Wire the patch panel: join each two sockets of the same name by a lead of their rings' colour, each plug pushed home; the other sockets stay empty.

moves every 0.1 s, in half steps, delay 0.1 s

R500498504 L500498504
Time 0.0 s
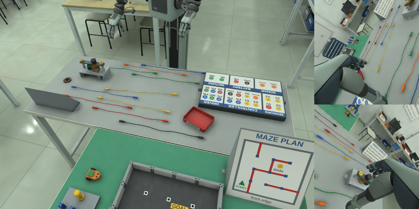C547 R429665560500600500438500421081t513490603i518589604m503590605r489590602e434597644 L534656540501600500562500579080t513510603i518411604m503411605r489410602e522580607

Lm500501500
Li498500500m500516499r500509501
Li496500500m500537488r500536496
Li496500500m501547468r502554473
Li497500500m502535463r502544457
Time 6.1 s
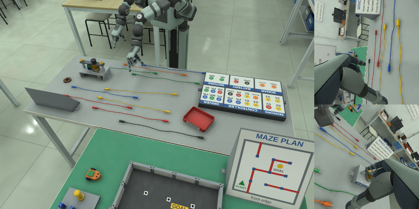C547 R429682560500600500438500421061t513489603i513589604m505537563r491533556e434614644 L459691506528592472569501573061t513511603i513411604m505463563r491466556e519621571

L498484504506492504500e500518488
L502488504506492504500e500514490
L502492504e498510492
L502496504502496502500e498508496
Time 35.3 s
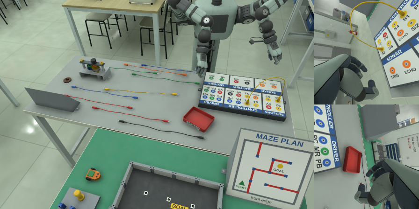C547 R545688477466594496513500401014t515521591i514558591m505537562r491534556e518616555 L655688497533594506481500598014t514479590i514442591m505463562r491466555e674614560

B480470463
B474461451
B469454442
B465449436
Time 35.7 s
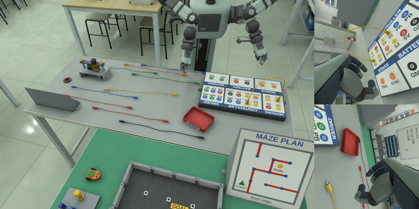C547 R521688490466594499504500400014t515521591i514558591m505537562r491534556e502616569 L632688499534594503491500600014t514479590i514442591m505463562r491466555e658613561

B462446432
B461445430
B462446431
B465449435
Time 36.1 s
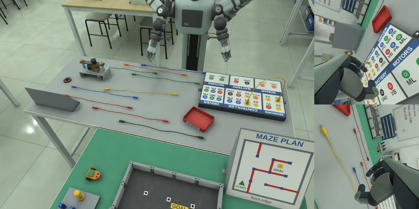C547 R470688528467594506482500402014t515521591i514558591m505537562r491534556e466616613 L580688513534594496513500599014t514479590i514442591m505463562r491466555e615613568

B468454442
B473460450
B479468460
B486478472
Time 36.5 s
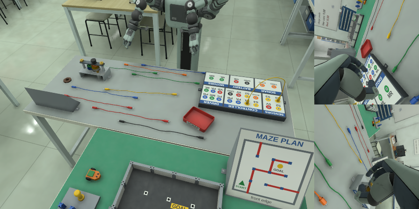C547 R440688560468594511468500405014t515521591i514558591m505537562r491534556e452616639 L547687529533594490527500596014t514479590i514442591m505463562r491466555e594614575

B493489486
hold
hold
hold
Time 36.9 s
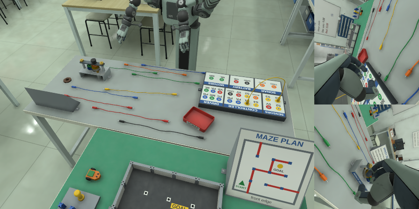C547 R431688572469594512463500407014t515521591i514558591m505537562r491534556e447616650 L536687535532594489532500595014t514479590i514442591m505463562r491466555e586614579

hold
hold
hold
hold
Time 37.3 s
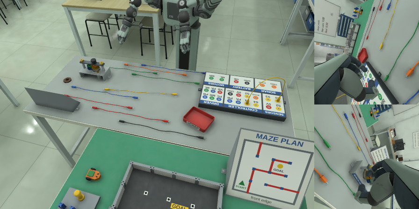C547 R432688571469594513463500407014t515521591i514558591m505537562r491534556e447616650 L537687534532594489532500595014t514479590i514442591m505463562r491466555e586614579

hold
R500512498502500508500 L498514496498500492500e468496501
R498530498505498516500 L494530492493500482500e434492505
R498554498509498526500 L494554492491500472500e402496506
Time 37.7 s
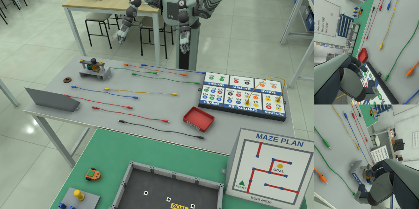C547 R432688571467593513463500407014t515521591i514558591m505537562r491534556e448616649 L537689534534593488532500595014t514479590i514442591m505463562r491466555e584613579

R500572500511498532500 L494572494491498468500e378508507
R502580500513498535500 L498582498489498464500e364524510
R502582500513498535500 L500584498489498466500e362544512
R502584500509498530500 L498586500491500472500e386562501
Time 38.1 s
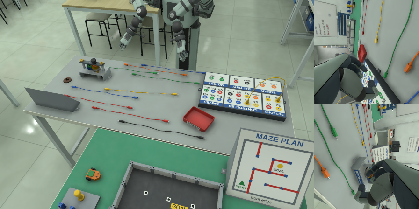C547 R430704570445581521464500407014t515521591i514558591m505537562r491534556e457625633 L536704532556580481532500595014t514479590i514442591m505463562r491466555e553617582

R504584500507498522500 L498584500493500478500
R502568502 L500570502
R502550502 L502550502
R500524504 L502524502
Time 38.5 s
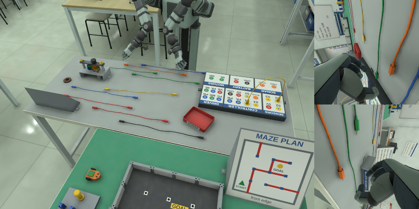C547 R430718570435572524465500406014t515521591i514558591m505537562r491534556e461634626 L536719532566572478531500595014t514479590i514442591m505463562r491466555e541627581

R502508504
hold
hold
hold
